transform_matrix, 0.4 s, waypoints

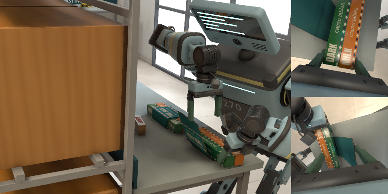R 458 69 168, -1 6 -100, 95 -30 -3, 98. L 401 160 23, -13 -45 -88, -96 29 0, 79. Base. Camera 1503 860 656, -66 -68 -32, -73 68 5
right matrix: 0.297 0.955 -0.015 0.458 0.953 -0.296 0.060 0.069 0.053 -0.032 -0.998 0.168; gripper: 0.098
left matrix: -0.253 -0.958 -0.133 0.401 -0.848 0.286 -0.446 0.160 0.466 0.000 -0.885 0.023; gripper: 0.079
base: 0.000 0.000 0.000

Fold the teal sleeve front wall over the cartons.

right matrix: 0.282 0.959 0.003 0.513 0.959 -0.282 0.001 0.025 0.002 0.002 -1.000 0.159; gripper: 0.036
left matrix: -0.252 -0.959 -0.132 0.402 -0.850 0.284 -0.443 0.160 0.462 0.001 -0.887 0.020; gripper: 0.076
